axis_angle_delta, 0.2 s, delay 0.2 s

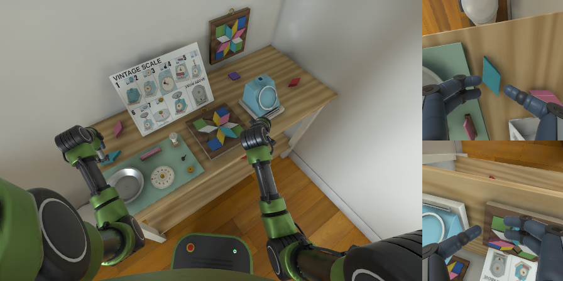R 593 -139 891, 42 7 -91, -73 62 -29, 33, tips 0 -26 130, 12 25 131, -12 25 131. L 460 493 857, 1 0 -100, 91 41 1, 33, tips 0 26 130, 12 -25 131, -12 -25 131. Base. Camera 101 7 1621, 51 4 -86, 7 -100 0

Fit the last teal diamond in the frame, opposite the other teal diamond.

right position: 0.0 0.0 0.0; gripper: 3.3; thumb: 0.0 0.0 0.0; index: 0.0 0.0 0.0; middle: 0.0 0.0 0.0
left position: 0.0 0.1 -0.2; rotation: 0.04 0.95 0.32 0.5; gripper: 3.3; thumb: 0.0 0.0 0.0; index: 0.0 0.0 0.0; middle: 0.0 0.0 0.0
base: 0.0 0.0 0.0
